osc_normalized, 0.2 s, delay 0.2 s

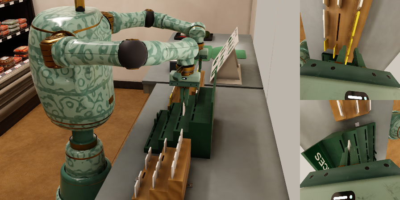R 474 -91 222, 0 -1 -100, -100 0 0, 4. L 477 410 181, 1 0 -100, 100 0 1, 24. Base. Camera 610 -1361 778, -19 90 -39, 98 20 -1

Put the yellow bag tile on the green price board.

[0.079, 0.235, 0.014, 0.000, 0.000, 0.000, 1.00, 0.000, 0.000, 0.000, 0.000, 0.000, 0.000, 0.57, 0.000, 0.000, 0.000]
